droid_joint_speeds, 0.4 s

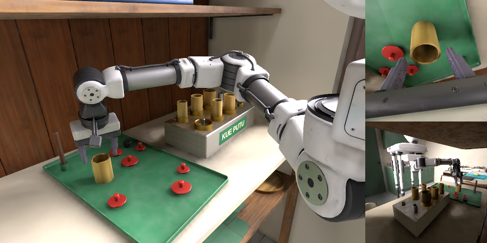R joints 27 104 -88 104 85 -87 83, 751 209 84, 31 -4 -95, 9 100 -1, 70. Torso joints 528. Base. Camera 154 345 420, 75 -53 -40, -59 -81 -3

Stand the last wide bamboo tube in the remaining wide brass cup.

[-0.01, -0.09, -0.15, 0.04, -0.13, 0.11, 0.06, 0.36, 0.001, 0.000, 0.000, 0.000]
